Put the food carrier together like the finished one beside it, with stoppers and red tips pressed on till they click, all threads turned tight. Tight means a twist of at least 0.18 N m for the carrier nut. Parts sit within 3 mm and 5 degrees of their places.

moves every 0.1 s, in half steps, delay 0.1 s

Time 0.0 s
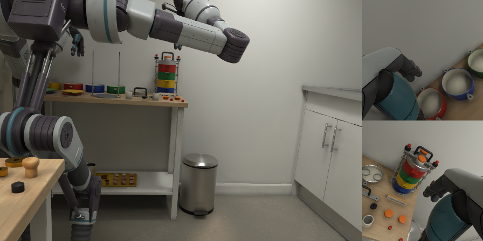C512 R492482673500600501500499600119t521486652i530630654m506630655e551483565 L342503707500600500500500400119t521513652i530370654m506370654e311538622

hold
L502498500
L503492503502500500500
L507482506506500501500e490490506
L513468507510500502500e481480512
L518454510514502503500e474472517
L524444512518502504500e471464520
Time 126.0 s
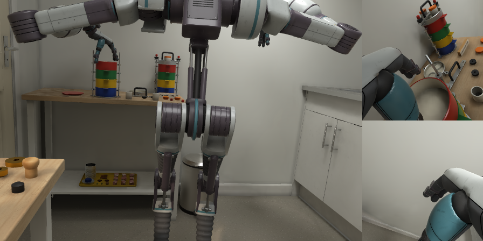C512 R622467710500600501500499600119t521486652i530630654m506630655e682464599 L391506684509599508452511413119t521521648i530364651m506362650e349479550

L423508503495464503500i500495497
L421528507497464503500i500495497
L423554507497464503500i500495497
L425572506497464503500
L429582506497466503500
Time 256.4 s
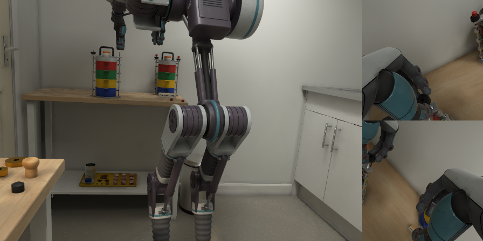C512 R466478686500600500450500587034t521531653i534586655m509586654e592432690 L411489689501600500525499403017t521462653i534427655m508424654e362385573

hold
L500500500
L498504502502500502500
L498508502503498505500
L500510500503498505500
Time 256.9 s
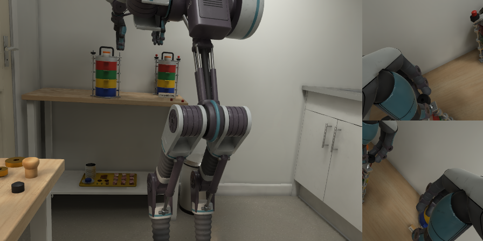C512 R466478686499600500450500587034t521531653i534586655m509586654e592432690 L410489689500600500525500403017t521462653i534427655m508424654e362385574

L500508500
L500508500
L500510500
L500512500
L498512500
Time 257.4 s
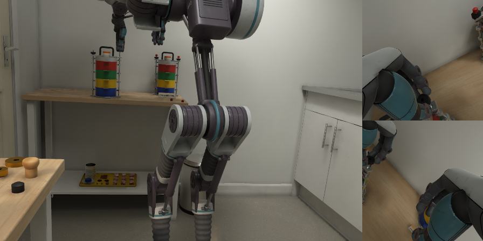C512 R466478686499600500450500587034t521531653i534586655m509586654e592432690 L410491689499600502526502403017t521462653i534427655m508424654e362386575

L500512500
L500510500
L500510500
L500512500
L500512500
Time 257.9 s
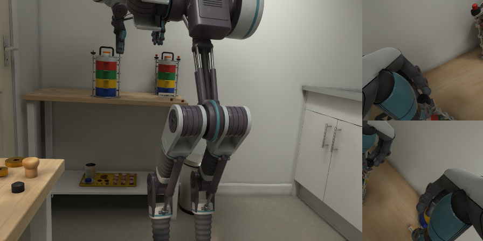C512 R466478686499600500450500587034t521531653i534586655m509586654e592432690 L410495689499600501526502403017t521462653i534427655m508424654e362387576

L500512500
L500512500
L500510500
L500506500
hold
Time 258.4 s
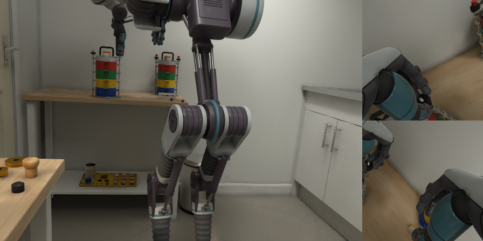C512 R466478686499600500450500587034t521531653i534586655m509586654e592432690 L410498689499600501526502403016t521462653i534427655m508424654e361389577

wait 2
Lt502488497i498508498m500505498
Lt501495499i499503499m500502499
Lt500501500i500499500m500499500
hold
Lt500501500i500499500m500499500
Li500499500m500499500
Lt500502500i500497500m500497500
Lt501506500i500492500m500493500
Lt501508500i500490500m501490500
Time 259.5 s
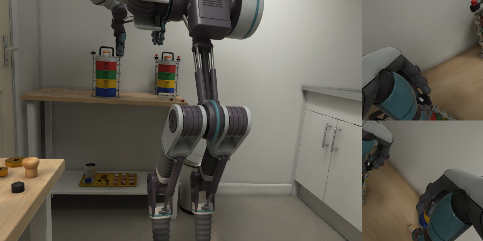C512 R466478686499600500450500587034t521531653i534586655m509586654e592432690 L410498689499600501526502403023t521465654i534423655m508421655e361389577

Lt500504500i499493500m501495500
hold
Lt500499500
R498500500 L500498500m500501500
R479504501500498500500 L500478500
R456508502500494502500 L500454500
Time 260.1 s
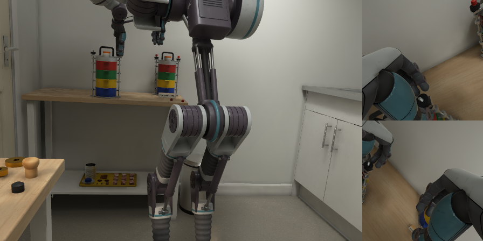C512 R466478686499600500450500587034t521531653i534586655m509586654e591432690 L410497689499600501526502403035t521470654i533415655m509414655e361388576

R434512502499490504500 L492426498
R421514503501490504500 L479414495
R415514503501490504500 L451422489501500496500
R414514501501488506500 L422446480503500495500
R413516503499488506500 L402486478504500493500
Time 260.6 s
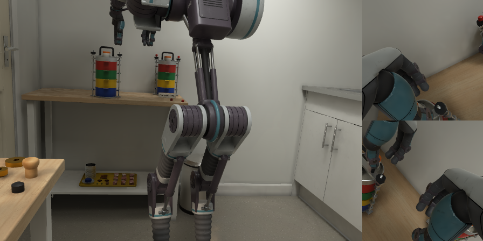C512 R447481687497600499443499582034t521531653i534586655m509586654e575435694 L404479687500600502526502403035t521470654i533415655m509415655e360384562

R413516503501488506500 L399520477504500493500
R413516503501490506500 L402542478504500493500
R415516503501490506500e434510502 L408544481503500495500
R417514504501488506500 L426536483503500497500
R419512504501488506500 L443526487502498498500
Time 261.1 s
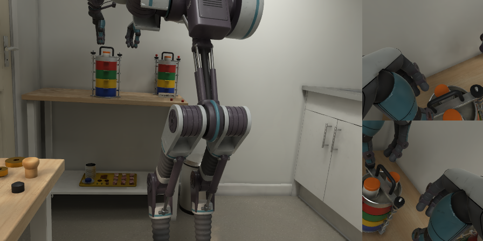C512 R427485687493600498436497577034t521531653i534586655m509586654e561438695 L381484682506600505526504403035t521470654i533415655m509415655e351398548

R430512503501490506500 L471514493
R446508502501494504500
R471504502501496504500
hold
R502500502500500502500
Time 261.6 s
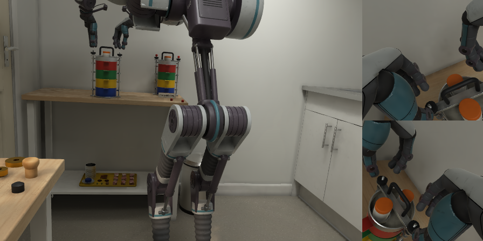C512 R411487688490599498430495572034t521531653i534586655m509586654e548441694 L374488681506600506527504404035t521470654i533415655m509415655e349403544

hold
R500502500t500502500i500498500 Lt500498500i500501500m500502500
R498512500t500503500i500499500 L498512500
R500524502t500507499i500497500m500498500 L500524500502502498500m500501500
R500534502t500501500i500499500 L500534498
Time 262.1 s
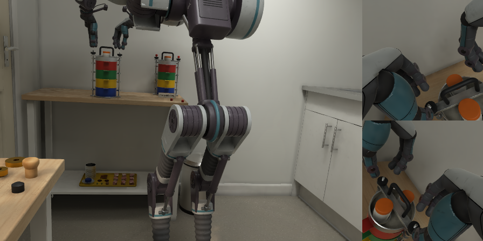C512 R410488688489599498430494572032t521533653i534584655m509586654e549443694 L374489681506600506526505404032t522468654i533416655m509416655e349404545

R500534500t500499500 L500534500
R500532498 L500530500
R500528500t500498500 L500528500
R500520500 L500518500
hold
